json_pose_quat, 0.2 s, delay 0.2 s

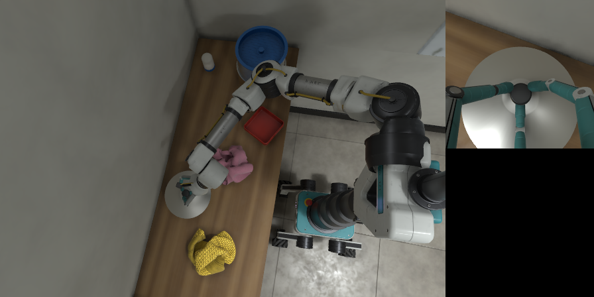R 643 24 81, 51 18 -84, -11 -96 -27, 23, tips 0 -17 199, 16 10 200, -15 10 199. Base. Camera 325 131 1276, 15 -25 -96, -98 -13 -12
{"arm": {"position": [0.643, 0.024, 0.081], "rotation": [0.117, -0.956, 0.088, -0.256], "gripper": 0.023, "thumb": [0.000, -0.017, 0.199], "index": [0.016, 0.010, 0.200], "middle": [-0.015, 0.010, 0.199]}, "base": [0.000, 0.000, 0.000]}

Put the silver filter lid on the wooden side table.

{"arm": {"position": [0.645, 0.029, 0.038], "rotation": [0.120, -0.956, 0.076, -0.256], "gripper": 0.008, "thumb": [0.000, -0.001, 0.193], "index": [-0.006, -0.003, 0.191], "middle": [0.006, 0.000, 0.191]}}
